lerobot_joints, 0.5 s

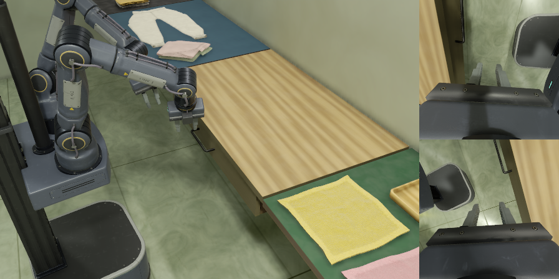R joints 15 8 -10 102 5 64 -98, 399 -334 268, 13 35 -93, 94 -34 0, 45. L joints -36 36 9 103 -33 52 -30, 396 -46 217, 17 -2 -98, -98 8 -17, 30. Torso joints 419. Base. Camera -72 -1370 1032, 38 71 -59, 87 -50 -4
{"right_j1.pos": 15.3, "right_j2.pos": 7.6, "right_j3.pos": -9.7, "right_j4.pos": 102.0, "right_j5.pos": 5.2, "right_j6.pos": 63.9, "right_j7.pos": -98.1, "right_grip.pos": 41, "left_j1.pos": -36.0, "left_j2.pos": 35.8, "left_j3.pos": 8.5, "left_j4.pos": 103.4, "left_j5.pos": -33.2, "left_j6.pos": 51.6, "left_j7.pos": -30.0, "left_grip.pos": 27, "t1.pos": 419.0, "forward.pos": 0.0, "left.pos": 0.0, "turn_left.pos": 0.0}

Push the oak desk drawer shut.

{"done": true}
